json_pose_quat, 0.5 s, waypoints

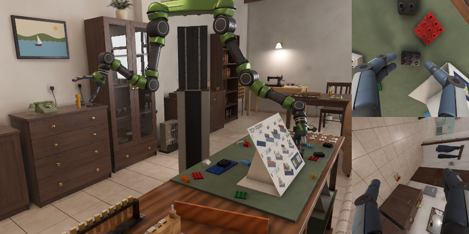R 467 -592 1217, 61 -60 -52, 36 -38 85, 126, tips 0 -75 146, 12 74 147, -12 74 147. L 392 632 860, 0 0 -100, 100 2 0, 59, tips 0 39 145, 12 -37 146, -12 -37 147. Base. Camera 1843 134 1350, -97 -14 -20, -13 99 -3
{"right": {"position": [0.467, -0.592, 1.217], "rotation": [0.449, 0.807, 0.333, 0.192], "gripper": 0.126, "thumb": [0.000, -0.075, 0.146], "index": [0.012, 0.074, 0.147], "middle": [-0.012, 0.074, 0.147]}, "left": {"position": [0.392, 0.632, 0.860], "rotation": [0.002, -0.698, -0.716, 0.002], "gripper": 0.059, "thumb": [0.000, 0.039, 0.145], "index": [0.012, -0.037, 0.146], "middle": [-0.012, -0.037, 0.147]}, "base": [0.000, 0.000, 0.000]}

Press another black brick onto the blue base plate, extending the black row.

{"left": {"position": [0.394, 0.629, 0.837], "rotation": [0.002, -0.695, -0.719, 0.002], "gripper": 0.058, "thumb": [0.000, 0.038, 0.145]}}
